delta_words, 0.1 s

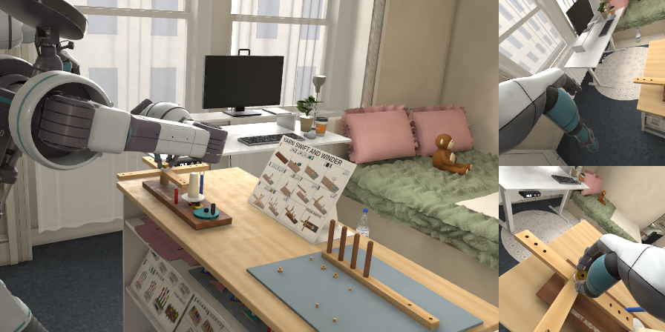R -300 641 2058, -2 100 0, 71 1 70, 23, tips 20 36 153, 33 79 154, 9 79 154. L -687 373 2093, 0 100 0, -19 0 -98, 119, tips 21 14 152, 30 -130 154, 6 -130 154. Base. Camera 755, 2 29 96, 100 -7 0

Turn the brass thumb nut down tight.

R right 0 tipnear 1 cw 29 tipright 1 close 15t502514497i499495499m499496498 L right 0 tipaway 0 B500500500
